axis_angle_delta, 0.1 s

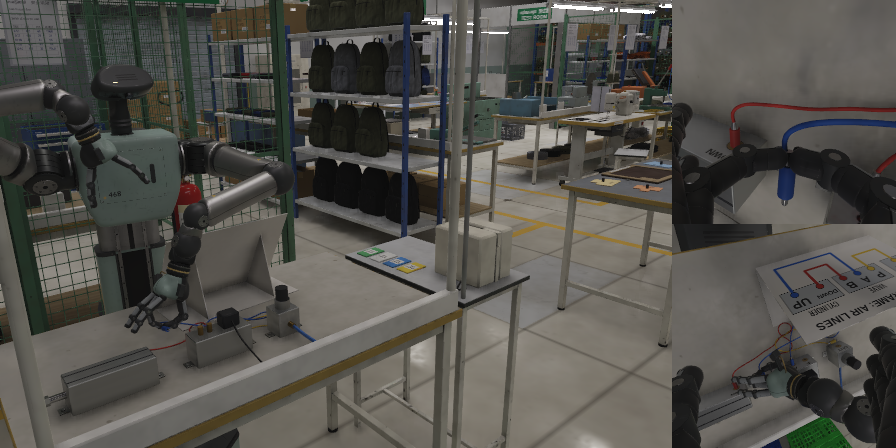R 288 -63 420, 0 35 -94, 0 94 35, 126, tips 0 -75 145, 23 74 147, 0 74 147, -23 74 147. L 494 -35 79, 13 -42 -90, -14 89 -44, 0, tips 0 13 129, 23 -77 146, 0 -5 131, -23 -77 145. Base. Camera 1862 -260 754, -84 47 -29, 49 87 -2

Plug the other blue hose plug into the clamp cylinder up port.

right position: 0.0 0.0 0.0
left position: 0.7 -6.6 0.0; rotation: -0.97 -0.22 0.09 2.5; gripper: 0.0; thumb: 0.0 -0.9 -0.6; index: 0.0 0.0 0.0; middle: 0.0 1.4 -1.0; ring: 0.0 -0.1 0.0
base: 0.0 0.0 0.0
